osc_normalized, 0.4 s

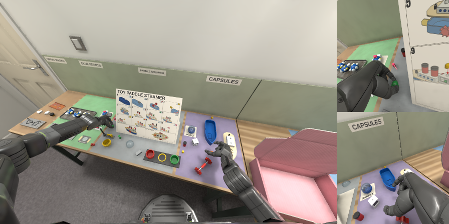R 365 -241 92, 60 44 -66, 60 -80 1, 40, tips 15 9 125, 15 84 126, 6 44 74, -10 40 66, -21 39 59. L 579 402 17, 8 -21 -97, -94 -35 0, 6, tips 15 -31 125, 16 -60 126, 6 -44 69, -10 -41 62, -21 -40 55. Base. Head -1 46. Camera 71 0 676, 70 -1 -72, -1 -100 0

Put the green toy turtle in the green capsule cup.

[0.002, -0.001, -0.001, 0.000, 0.000, 0.000, 0.17, 0.000, 0.000, 0.000, 0.000, 0.000, 0.000, 0.000, 0.000, 0.000, 0.000, 0.000, 0.000, 0.000, 0.000, 0.000, -0.033, -0.009, 0.175, 0.000, 0.000, 0.000, 1.00, 0.000, 0.000, 0.000, 0.000, 0.000, 0.000, 0.000, 0.000, 0.000, 0.000, 0.000, 0.000, 0.000, 0.000, 0.000, 0.000, 0.000, 0.000, 0.000, 0.000]
